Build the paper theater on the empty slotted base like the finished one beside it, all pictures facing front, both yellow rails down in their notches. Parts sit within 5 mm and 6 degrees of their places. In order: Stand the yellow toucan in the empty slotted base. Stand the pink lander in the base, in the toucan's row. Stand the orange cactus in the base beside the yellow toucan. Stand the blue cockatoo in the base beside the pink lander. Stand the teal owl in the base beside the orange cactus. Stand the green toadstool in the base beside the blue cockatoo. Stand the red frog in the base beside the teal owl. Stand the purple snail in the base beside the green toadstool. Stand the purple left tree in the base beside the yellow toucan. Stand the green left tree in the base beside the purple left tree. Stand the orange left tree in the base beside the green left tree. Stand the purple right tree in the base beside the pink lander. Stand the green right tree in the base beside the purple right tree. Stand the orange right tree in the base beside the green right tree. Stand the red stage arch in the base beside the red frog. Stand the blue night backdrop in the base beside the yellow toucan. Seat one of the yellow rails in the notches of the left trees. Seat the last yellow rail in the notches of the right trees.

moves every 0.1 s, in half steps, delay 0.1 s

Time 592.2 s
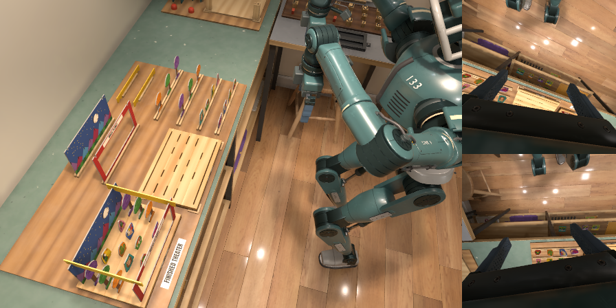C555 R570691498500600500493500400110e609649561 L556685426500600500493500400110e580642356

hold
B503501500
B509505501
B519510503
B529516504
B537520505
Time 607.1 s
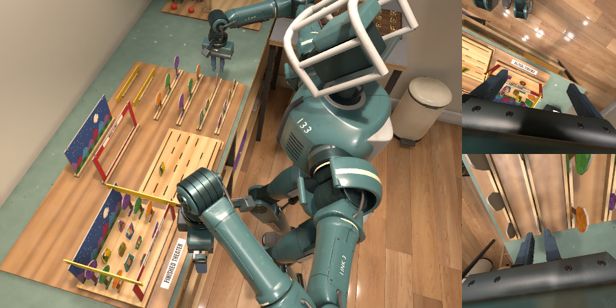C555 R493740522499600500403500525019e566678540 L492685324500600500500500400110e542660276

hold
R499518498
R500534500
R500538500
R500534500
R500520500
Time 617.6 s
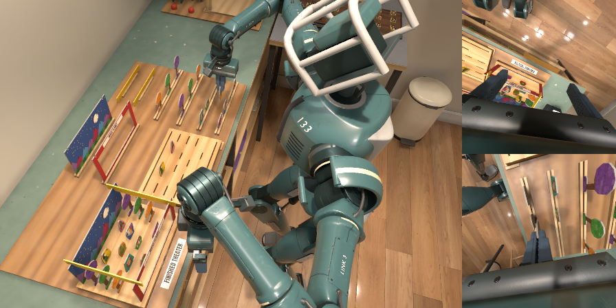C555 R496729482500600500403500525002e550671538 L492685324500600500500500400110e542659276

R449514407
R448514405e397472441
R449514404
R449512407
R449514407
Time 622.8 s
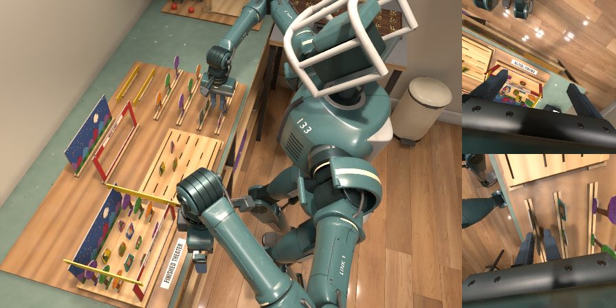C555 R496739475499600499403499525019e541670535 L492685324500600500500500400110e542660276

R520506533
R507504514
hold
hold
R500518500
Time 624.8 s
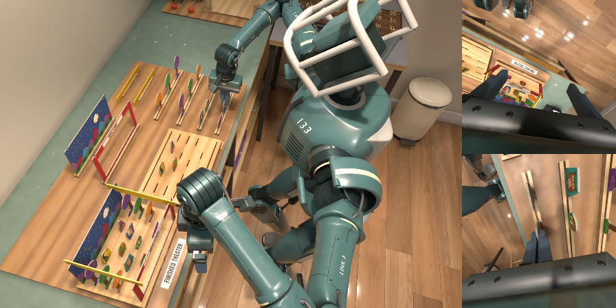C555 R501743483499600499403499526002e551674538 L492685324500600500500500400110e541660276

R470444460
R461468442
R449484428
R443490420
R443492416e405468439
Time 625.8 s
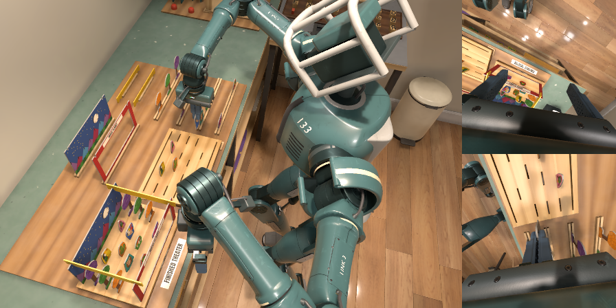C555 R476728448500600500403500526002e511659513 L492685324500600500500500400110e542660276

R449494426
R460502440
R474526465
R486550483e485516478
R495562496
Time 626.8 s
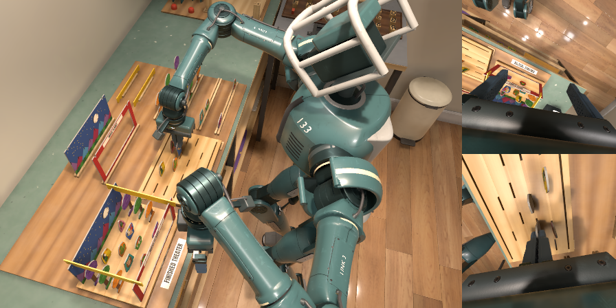C555 R464741429500600499403500526002e497665494 L492685324500600500500500400110e542660276

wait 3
R502502499
R504506499
R504508499
R503510501
R502512499
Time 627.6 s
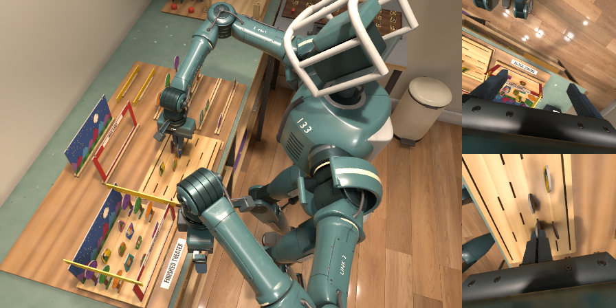C555 R464742429500600499403500526002e497666494 L492685324500600500500500400110e542660276

R502512499
R500512500
R500512500
R500512500
R500510500
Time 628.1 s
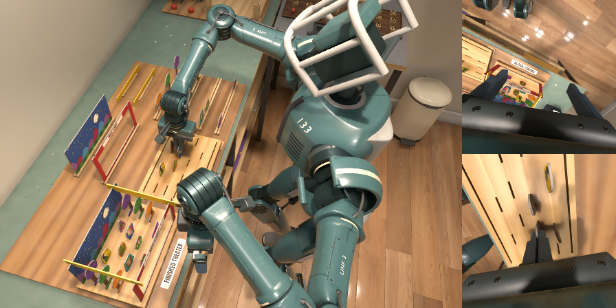C555 R464745429500600499403500526002e497667494 L492685324500600500500500400110e542660276

hold
hold
R500500500500500500517
hold
hold
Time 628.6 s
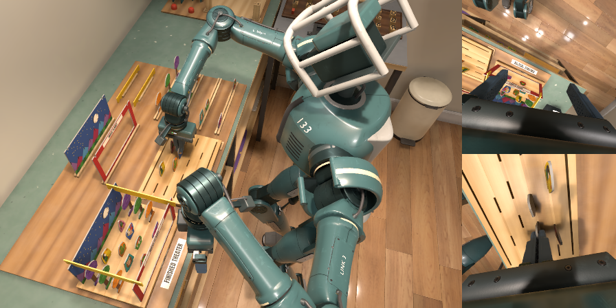C555 R464746429500600499403500526006e497668494 L492685324500600500500500400110e542660276

hold
hold
R501482502
R501460504
R507458517
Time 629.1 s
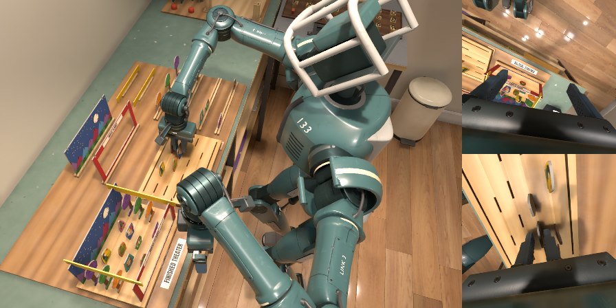C555 R465745429500600499403500526019e497667494 L492685324500600500500500400110e542660276

R514470534
R519484557
R528496577
R533502588
R534502593e559498573
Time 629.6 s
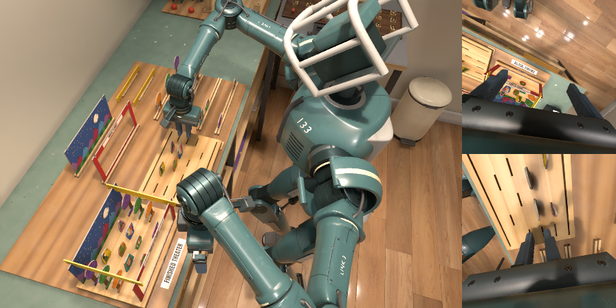C555 R468738439499600499403500526019e504664506 L492685324500600500500500400110e542660276

R533504591e564500570
R533504588e569504567
R531506578
R523506562
R514508539
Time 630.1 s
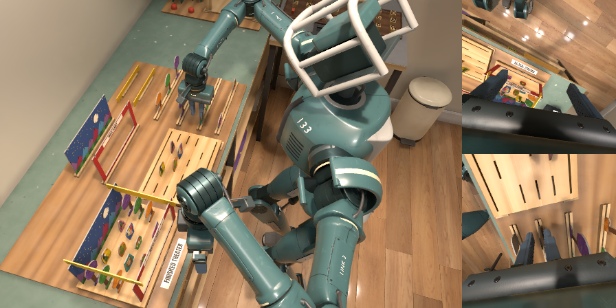C555 R478739465499600499403499526019e521665524 L492685324500600500500500400110e542660276

R506506520
R503504508
hold
hold
R500516500
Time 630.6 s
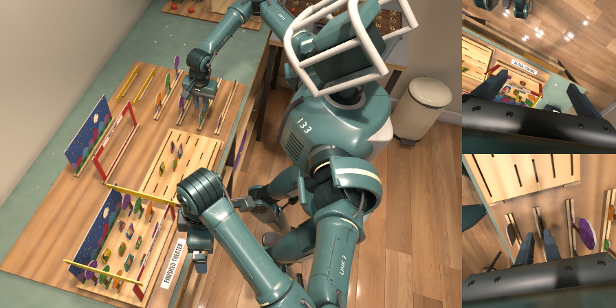C555 R480740471499600499403500525019e526666528 L492685324500600500500500400110e542660276

R500532500
R500538500
R500534500
R499520498
hold
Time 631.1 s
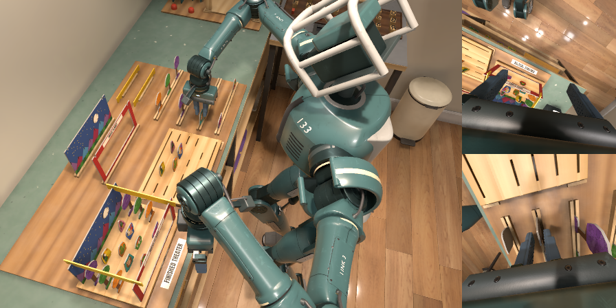C555 R480748471500600500403500526019e525669527 L492685324500600500500500400110e542660276

R500500500
R500500500500500500481
hold
hold
hold
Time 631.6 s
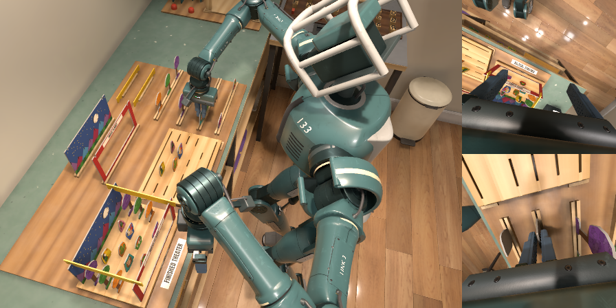C555 R480749471500600500403500526005e524669527 L492685324500600500500500400110e542660276

hold
hold
R500496500
R500478500
R499458496
R495458479
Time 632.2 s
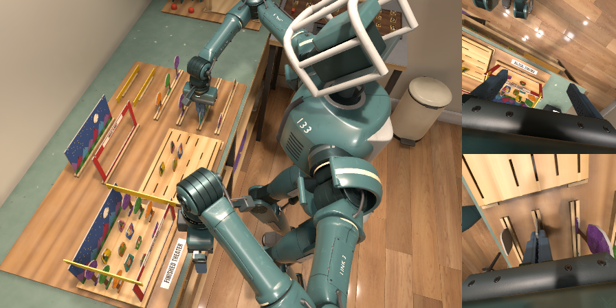C555 R480747471500600500403500526002e525669527 L492685324500600500500500400110e542660276

R491470458
R486482432e446482457
R482490413e435482443
R480492403e431484431
R479494401e436488427
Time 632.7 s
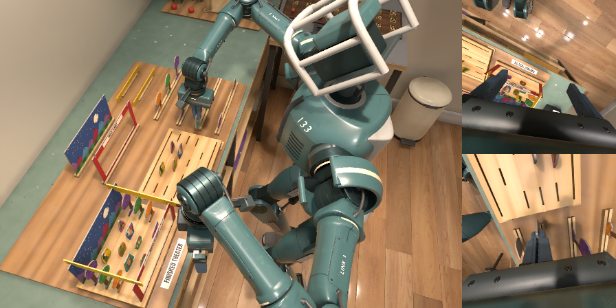C555 R477739457500600500403500526002e515664519 L492685324500600500500500400110e542660276

R479492401
R479496401
R479498401
R480500403
R480500403
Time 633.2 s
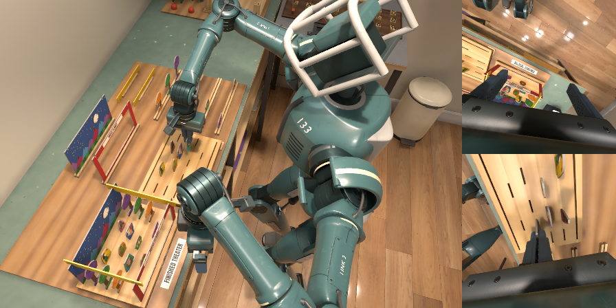C555 R471738430500600500403500526002e499663497 L492685324500600500500500400110e542660276

R482500409
R485508428
R489516452
R494514473
R498510489
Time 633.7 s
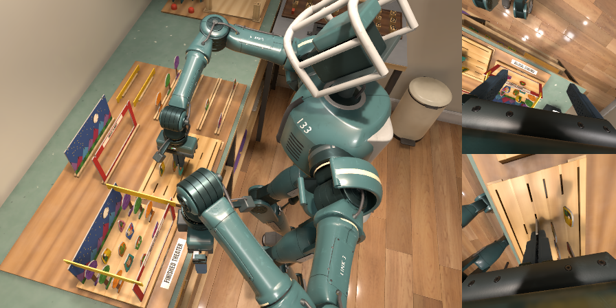C555 R467740409500600500403500526002e492666477 L492685324500600500500500400110e542660276

hold
hold
hold
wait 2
R503504501
R504508499
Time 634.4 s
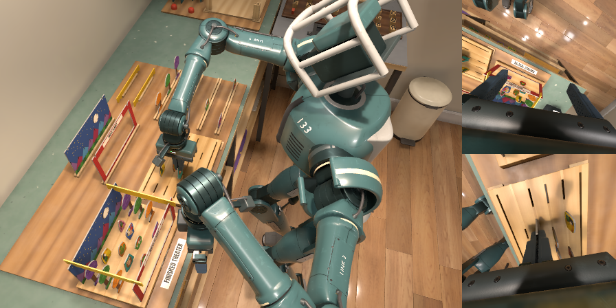C555 R467741407500600500403500526002e491667476 L492685324500600500500500400110e542660276

R504512499
R503512501e500500500
R501512502e500500500
R500512500e500502500
R500512500
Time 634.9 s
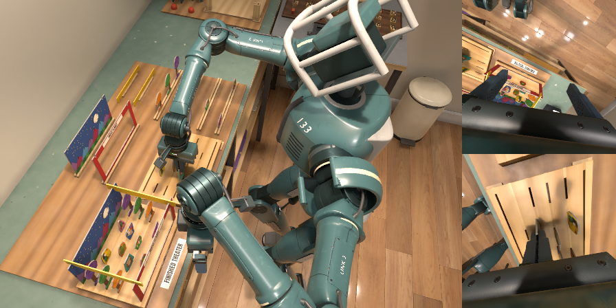C555 R467743407500600499403500526002e491667476 L492685324500600500500500400110e542660276

R500512500
R500512500
R500508500
hold
hold
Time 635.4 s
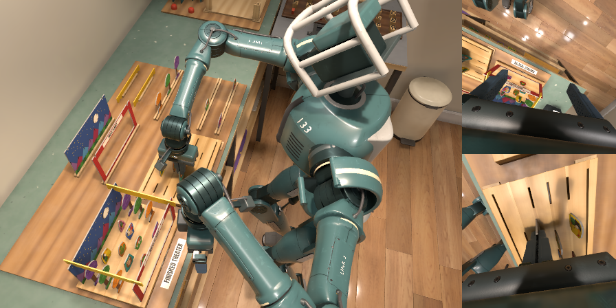C555 R467747407500600500403500526002e491669475 L492685324500600500500500400110e542660276

R500500500500500500517
hold
hold
hold
R500492500
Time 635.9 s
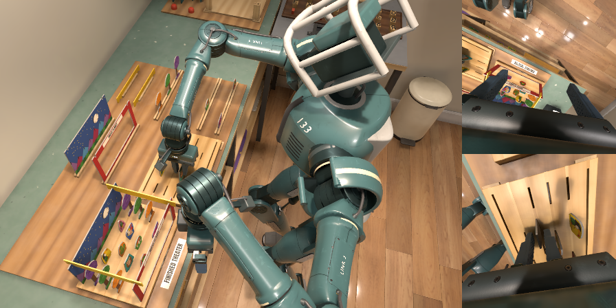C555 R467747407500600500403500526019e491669475 L492685324500600500500500400110e542660276

R501470502
R503454512
R508460533
R509476557
R516492581500500500500
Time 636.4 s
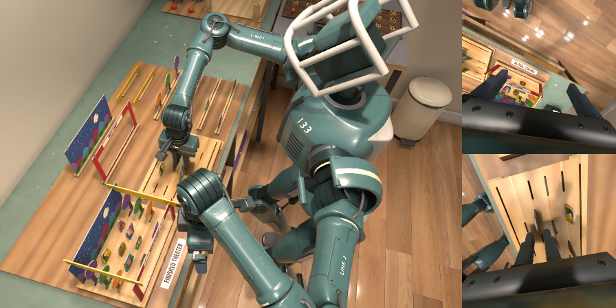C555 R469739412500600499403500526019e492665479 L492685324500600500500500400110e542660276

R519498596
R522500601
R522502601e548496588
R521506602e552496581
R521506602
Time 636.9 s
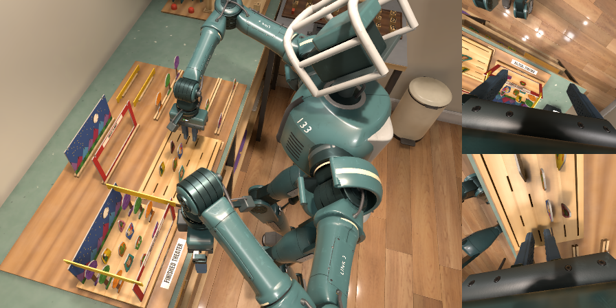C555 R474738438499600499403499526019e502663503 L492685324500600500500500400110e542660276

R522508601
R522510601
R521510602
R521510602
R522510601e579510553
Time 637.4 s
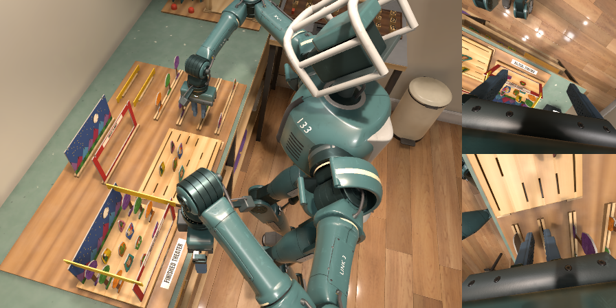C555 R479741466499600499403499526019e521666524 L492685324500600500500500400110e542660276

R521510595
R515510579
R512510560
R506508534
R503504515
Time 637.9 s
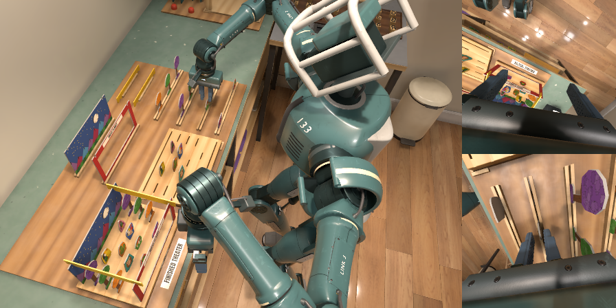C555 R484743487499600499403499526019e539670534 L492685324500600500500500400110e542660276

hold
R500500500
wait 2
R500516500
R500530500
R500534500
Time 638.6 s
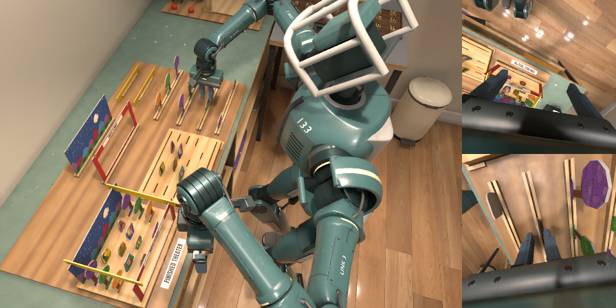C555 R484744488499600500403499526019e540671535 L492685324500600500500500400110e542660276

R500530500
R502518499
hold
R500500500
R500500500500500500481
